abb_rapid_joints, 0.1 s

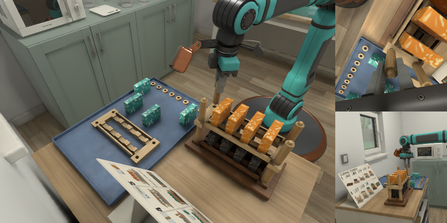R joints 12 2 89 0 88 29, 667 -128 1036, 0 0 -100, 66 76 0, 21. Camera 1153 128 1436, -50 -51 -70, -71 71 -1
MoveAbsJ [11.9,2.1,89.5,-0.1,88.3,29.1], vmax, fine, tool0;
g_MoveTo 20.8;

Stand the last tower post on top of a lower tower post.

MoveAbsJ [11.9,2.1,89.7,-0.1,88.1,29.1], vmax, fine, tool0;
g_MoveTo 0.0;
